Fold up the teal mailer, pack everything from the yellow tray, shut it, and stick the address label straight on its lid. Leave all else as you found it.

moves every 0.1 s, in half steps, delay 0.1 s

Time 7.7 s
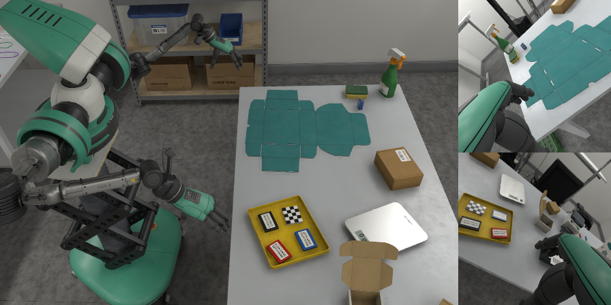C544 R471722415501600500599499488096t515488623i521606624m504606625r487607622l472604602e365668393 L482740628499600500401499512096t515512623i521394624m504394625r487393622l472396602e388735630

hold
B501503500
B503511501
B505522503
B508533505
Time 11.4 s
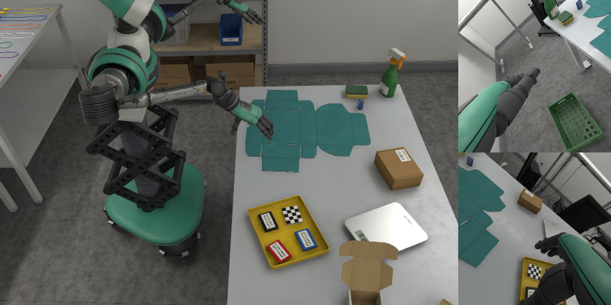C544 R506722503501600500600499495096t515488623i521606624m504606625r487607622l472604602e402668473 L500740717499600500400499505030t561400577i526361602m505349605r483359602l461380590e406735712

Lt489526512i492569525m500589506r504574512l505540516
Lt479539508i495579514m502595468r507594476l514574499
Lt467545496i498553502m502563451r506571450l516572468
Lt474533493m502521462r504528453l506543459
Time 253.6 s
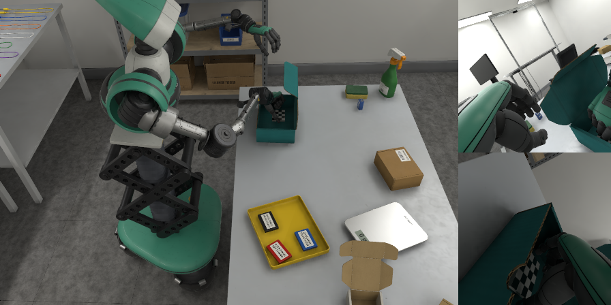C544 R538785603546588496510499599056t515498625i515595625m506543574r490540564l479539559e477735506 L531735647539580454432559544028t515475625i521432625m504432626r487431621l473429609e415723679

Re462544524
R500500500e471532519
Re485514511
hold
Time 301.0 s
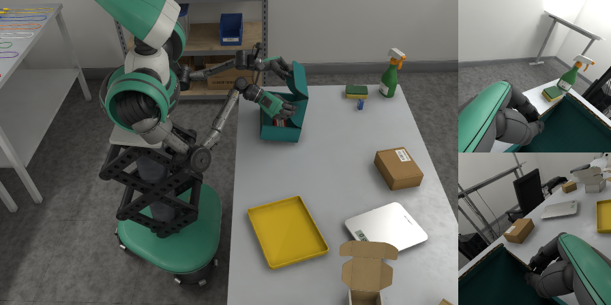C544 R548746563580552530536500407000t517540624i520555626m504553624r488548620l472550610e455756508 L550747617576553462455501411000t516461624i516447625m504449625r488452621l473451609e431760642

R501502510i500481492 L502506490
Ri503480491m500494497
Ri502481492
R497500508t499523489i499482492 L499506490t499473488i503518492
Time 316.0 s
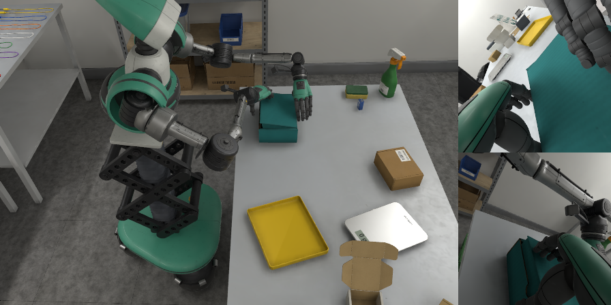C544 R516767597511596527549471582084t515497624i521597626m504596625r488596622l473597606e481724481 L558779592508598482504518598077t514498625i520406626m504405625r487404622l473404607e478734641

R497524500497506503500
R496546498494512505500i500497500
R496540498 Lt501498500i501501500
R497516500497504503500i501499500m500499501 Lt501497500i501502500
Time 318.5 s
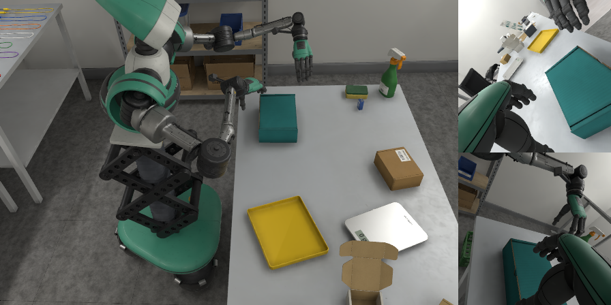C544 R507746580510597524554475580083t515497624i521596626m504596625r488596622l473597606e477714465 L560748619508598482504518598084t515503625i521404626m504404625r487404622l473404607e480720651

hold
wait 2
Rm500499500
Rt500498500i498503500m499488499r500492500l500498501
Rt500494500i496506499m500460482r500466492l501483504
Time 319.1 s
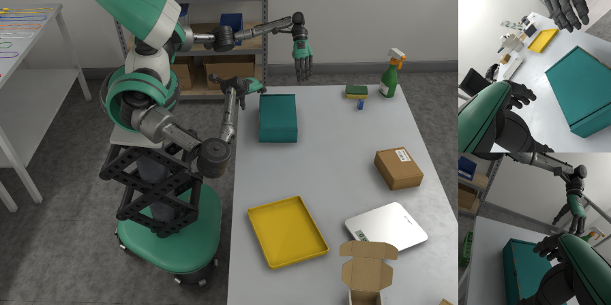C544 R507746580510597524554475580083t515497624i521596626m504596625r488596622l473597606e477714465 L560748619508598482504518598084t515503625i521404626m504404625r487404622l473404607e480720651

Rt500492499i495508498m501453464r502447469l506453494
Rt500493498i496506498m502463453r502455451l507444468
Rt500496499i498504499m502485467r502478455l504462452
Rr501496475l502488461
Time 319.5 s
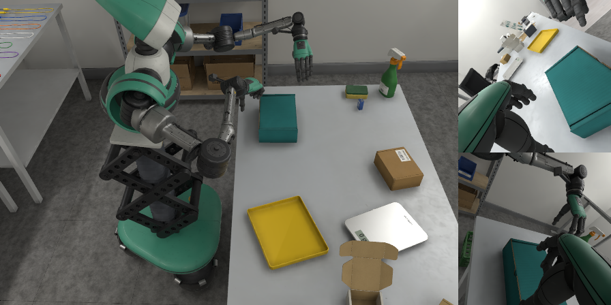C544 R507746580510597524554475580070t515489623i516605624m505545584r490541583l478542590e477714465 L560748619508598482504518598084t515503625i521404626m504404625r487404622l473404607e480720651

Rm500499495l499501481
Rm500500498r500500498l500501496
R498494477t500510502i499495502r500500498l501501498
R497484435t500512502i499489502
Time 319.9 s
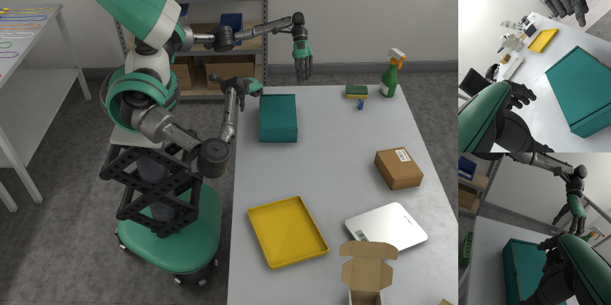C544 R507746580510597524554475580072t515488623i515606624m506544574r490540568l478539561e477714465 L560748619508598482504518598084t515503625i521404626m504404625r487404622l473404607e480720651

R495482425t500511501i500489502
R494488453t500510499i500488500
Rt500509499i500490499
Rt500510500i500491500 L500502503
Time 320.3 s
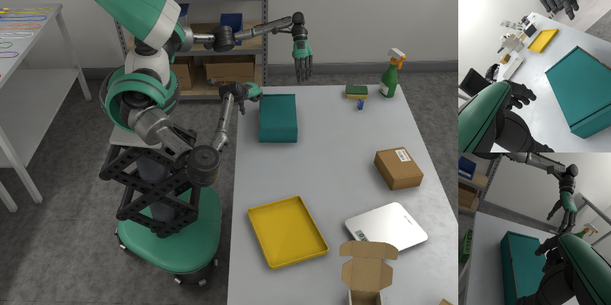C544 R506743568510596524554474580049t515503624i515591626m506544574r490540566l479539560e470711455 L560748619508598482504518598084t515503625i521404626m504404625r487404622l473404607e480720651

Rt500512500i500489500
Rt500512500i500487500
Rt500510500i500489500
R500498497t500509500i500488500
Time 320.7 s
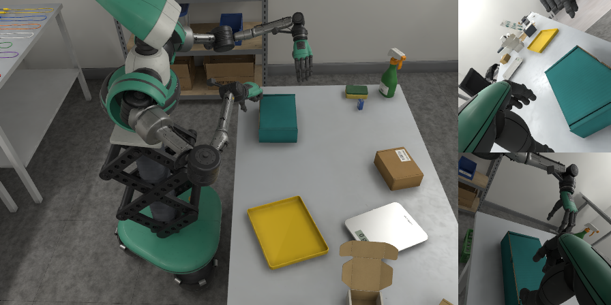C544 R506743569510597524554475580028t515517624i515576625m506544574r490540566l479539560e470711455 L560749619508598482504518598084t515503625i521404626m504404625r487404622l473404607e480720651

Rt500508500i500495500
Rt500502500i500495500
Rt500503500
Ri500496499
Rt500501500i500498500
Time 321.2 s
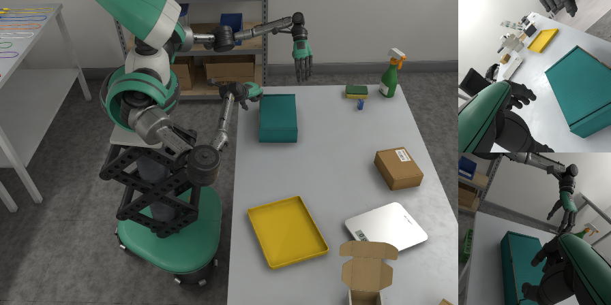C544 R506743569510597524554475580016t515525624i515568625m506544574r490540566l479539560e470711454 L560749619508598482504518598084t515503625i521404626m504404625r487404622l473404607e480720651

R504498499t500504499i500495499
R513494496501502499500t501510498i501490498m500500498r500500497l500500498
R524490491504504499500t500501500i500501500m500500501r500500499l500499500e494506497
R537486484506508497500m500500501r500500501e490514495
R550480478509510497500r500500501l500500501e486520494
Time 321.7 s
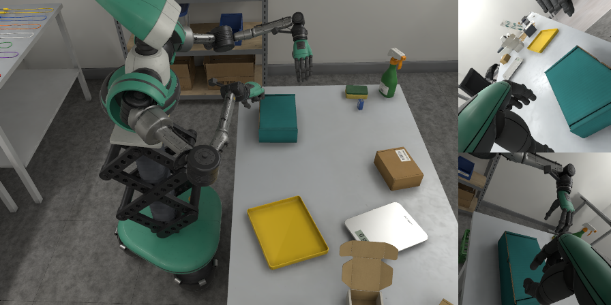C544 R508742568511596525555473579006t516531623i516561624m506544573r490540565l479539559e470712454 L560749619508598482504518598084t515503625i521404626m504404625r487404622l473404607e480720651

R563476468510512496500r500500501e483524494
R575474457510514496500e479528492
R585476442511518495500e475532491
R595476423511520495500e469532488
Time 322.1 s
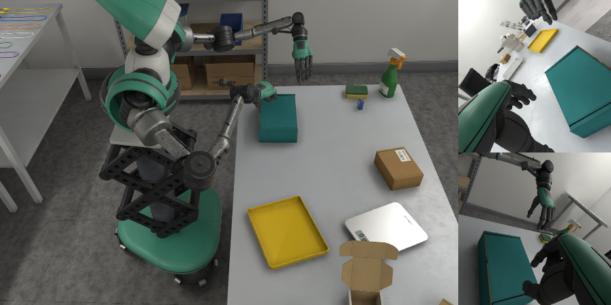C544 R521737562515594530561467572013t515527624i515567625m506544575r490540566l479539560e466716453 L560749619508598482504518598084t515503625i521404626m504404625r487404622l473404607e480720651

R598480400511524495500e465534486
R600484379510528493500e461534485
R597492357510530493500e457534483
R592498335510532493500e451532483
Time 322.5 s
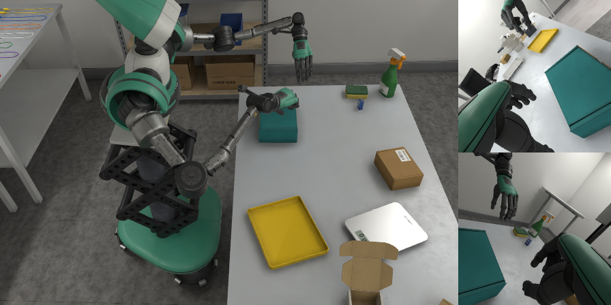C544 R541733543524591534570460559013t515527624i515567625m506544575r490540566l479539560e460723450 L560749619508598482504518598084t515503625i521404626m504404625r487404622l473404607e480720651

R580506313507536493500e448530483
R565516294504538493500e445526483
R547522278503538494500e443522483
R528526266500540494500e443516483
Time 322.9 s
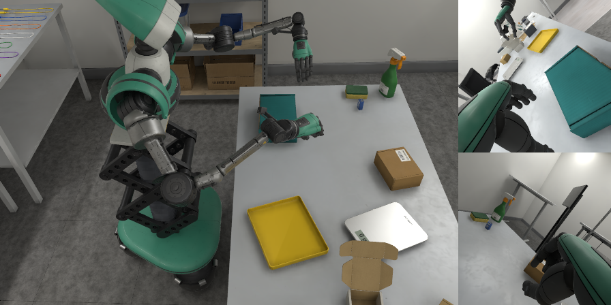C544 R558734505536588533580453538013t515527624i515567625m506544575r490540566l479539560e449729446 L560749619508598482504518598084t515503625i521404626m504404625r487404622l473404607e480720651

R505526257495540494500e443512483
R487518252488540493500e444506481
R469502247479538489500e450496481
R452488249469538488500e453490481
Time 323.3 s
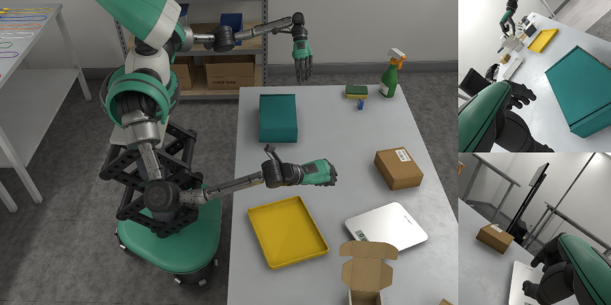C544 R561739456547586520585450516013t515527624i515567625m506544575r490540566l479539560e437731443 L560749619508598482504518598084t515503625i521404626m504404625r487404622l473404607e480720651

R436476259464536490500e458486482
R425472277461534493500e462484483
R418468301463530496500e467482485
R414466323468528498500e468482486
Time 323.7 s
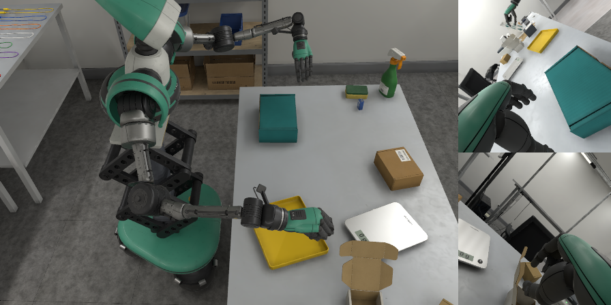C544 R549735405554583488584446506013t515527624i515567625m506544575r490540566l479539560e429729439 L560749619508598482504518598084t515503625i521404626m504404625r487404622l473404607e480720651

R413468349472524499500
R419470373473522501500
R428474397477518502500
R440478422483514502500
